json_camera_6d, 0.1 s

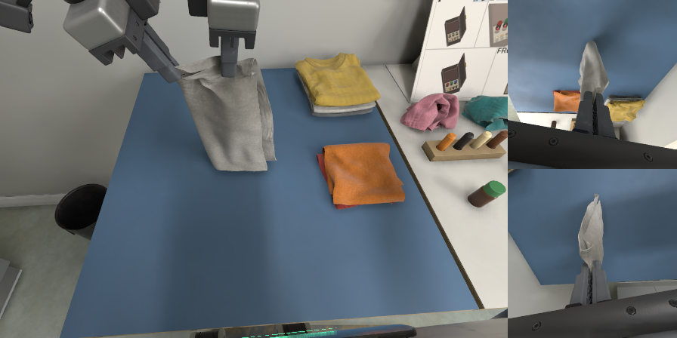R -36 -146 349, -12 42 90, 7 91 -41, 3. L -116 -138 344, 33 36 87, -7 -91 41, 3. Base. Head -5 55. Camera 545, 0 -57 -82
{"right": {"position": [-0.036, -0.146, 0.349], "rotation": [0.990, -0.012, 0.141, 0.069, 0.910, -0.410], "gripper": 0.003}, "left": {"position": [-0.116, -0.138, 0.344], "rotation": [-0.940, 0.198, 0.279, -0.071, -0.910, 0.409], "gripper": 0.003}, "base": [0.000, 0.000, 0.000], "head": [-0.088, 0.959]}

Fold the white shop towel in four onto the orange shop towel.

{"right": {"position": [-0.016, -0.167, 0.328], "rotation": [0.989, -0.009, 0.148, 0.067, 0.917, -0.393], "gripper": 0.000}, "left": {"position": [-0.096, -0.158, 0.324], "rotation": [-0.937, 0.196, 0.291, -0.073, -0.920, 0.385], "gripper": 0.003}, "base": [0.000, 0.000, 0.000], "head": [-0.088, 0.959]}
